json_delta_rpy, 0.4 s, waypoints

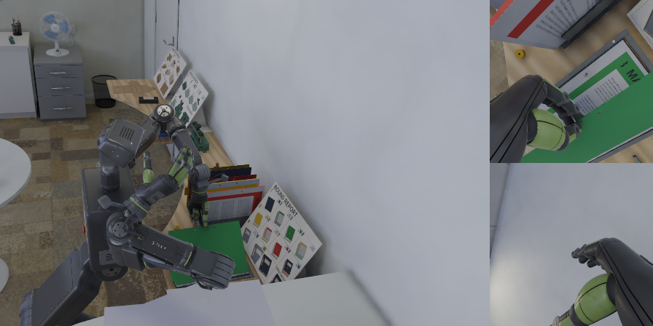R 140 -299 1511, 32 76 56, 75 -56 34, 96, tips 15 -12 123, 21 106 124, 4 106 125, -13 107 122, -28 104 102. L 384 66 951, -1 -70 -71, 0 -71 70, 0, tips 15 -40 123, 24 -52 125, 7 -52 125, -10 -42 56, -22 -42 51. Base. Camera -91 -1352 2117, 35 80 -50, 93 -34 10

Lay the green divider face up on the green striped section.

{"right": {"position": {"x": 0.3, "y": 1.2, "z": 0.3}, "rotation": {"roll": -0.1, "pitch": 0.0, "yaw": 0.0}}, "left": {"position": {"x": 0.2, "y": 37.4, "z": -66.3}, "rotation": {"roll": 0.1, "pitch": 0.0, "yaw": 0.1}, "thumb": {"thumb_x": 1.7, "thumb_y": -16.0, "thumb_z": -6.4}, "index": {"index_x": -1.9, "index_y": 7.7, "index_z": -3.0}, "middle": {"middle_x": -1.5, "middle_y": 6.7, "middle_z": -3.6}, "ring": {"ring_x": -0.5, "ring_y": 0.5, "ring_z": 0.5}, "little": {"little_x": 0.7, "little_y": 0.8, "little_z": 0.6}}, "base": {"forward": -0.2, "left": 0.0, "turn_left": 0.0}}
